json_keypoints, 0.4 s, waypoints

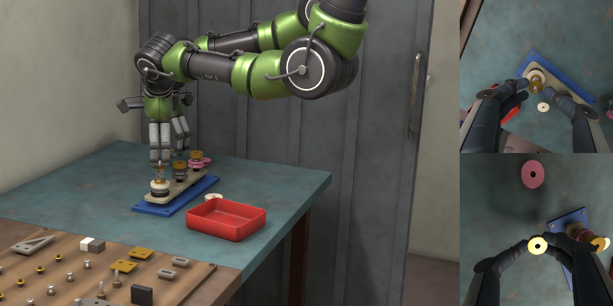R 649 -147 58, -16 5 -99, -95 28 17, 19, tips 0 -19 144, 12 17 144, -12 18 145. L 569 61 113, -1 0 -100, 52 -85 0, 23, tips 0 20 145, 12 -19 146, -12 -19 146. Base. Camera -99 1277 560, 37 -88 -30, -92 -39 2
{"right": {"points": [668.4, -152.4, 176.2, 667.1, -152.0, 54.6, 630.3, -141.2, 61.3], "thumb": [0.0, -18.7, 143.6], "index": [11.5, 17.0, 144.3], "middle": [-11.5, 17.6, 144.9]}, "left": {"points": [570.0, 61.1, 233.0, 580.6, 42.9, 113.0, 558.3, 79.3, 113.1], "thumb": [0.0, 20.4, 145.5], "index": [11.5, -19.4, 146.5], "middle": [-11.5, -19.4, 146.5]}, "base": [0.0, 0.0, 0.000]}

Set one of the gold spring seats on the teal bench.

{"right": {"points": [668.3, -152.4, 176.5, 659.6, -149.8, 56.3, 637.5, -143.4, 60.2], "thumb": [0.0, 7.1, 131.2], "index": [11.5, -3.9, 134.4], "middle": [-11.5, -6.2, 133.1]}, "left": {"points": [569.1, 60.9, 230.9, 578.4, 45.8, 110.9, 560.2, 75.5, 110.8], "thumb": [0.0, 15.9, 145.5], "index": [11.5, -14.9, 146.5], "middle": [-11.5, -14.9, 146.5]}, "base": [0.1, 0.1, 0.000]}
